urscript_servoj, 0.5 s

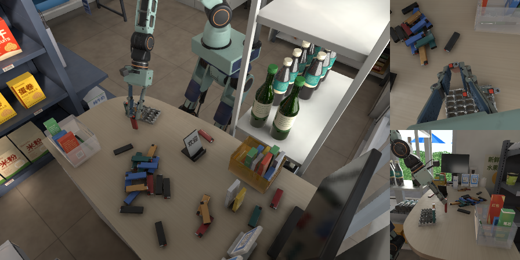R joints 31 33 36 122 -28 0 -7, 570 72 94, 49 28 -82, 50 -87 1, 22. Torso joints 382. Base. Camera 874 769 866, -43 -47 -77, -74 67 0
servoj([0.5464, 0.5691, 0.6304, 2.1379, -0.4872, 0.0082, -0.1210])
rq_move(214)
set_torso([0.382])
set_base([0.000, 0.000, 0.0000])

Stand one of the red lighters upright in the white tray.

servoj([0.5401, 0.6155, 0.6094, 2.1384, -0.4904, -0.0349, -0.1300])
rq_move(182)
